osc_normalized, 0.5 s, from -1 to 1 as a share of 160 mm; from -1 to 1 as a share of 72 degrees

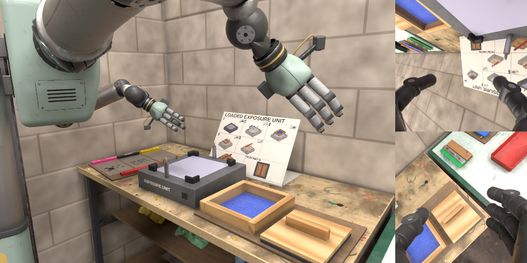R 506 -444 389, 69 -16 -71, -38 -91 -17, 75, tips 0 -52 145, 23 41 146, 0 41 146, -23 41 146. L 503 187 258, 66 -49 -56, 46 86 -21, 74, tips 0 52 145, 23 -101 130, 0 -39 141, -23 -101 130. Base. Camera -4 -828 477, 49 85 -21, 87 -50 -2

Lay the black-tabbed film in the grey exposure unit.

[0.076, 0.447, -0.455, 0.227, 0.080, -0.141, 0.27, 0.000, 0.081, 0.004, 0.000, -0.060, 0.002, 0.000, -0.060, 0.002, 0.000, -0.060, 0.002, 0.040, 0.700, -0.114, 0.025, 0.185, 0.070, 0.26, 0.000, -0.081, -0.085, 0.000, 0.000, 0.000, 0.000, 0.059, -0.031, 0.000, 0.000, 0.000, 0.000, 0.000, 0.000]
